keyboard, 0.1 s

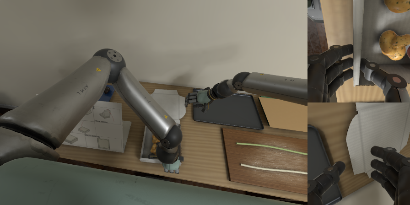R 223 640 444, -44 87 23, -87 -48 14, 41, tips 0 -31 145, 23 28 147, 0 27 147, -23 27 147. L 94 692 133, 21 98 5, 15 -8 99, 4, tips 0 7 144, 23 -15 146, 0 -14 146, -23 -13 146. Base. Head 9 54. Camera 746, 0 82 58, 100 0 0

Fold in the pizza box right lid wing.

R> d9 f14 w4 i2 e1 j2 x1 L> a1 r5 l1 x4
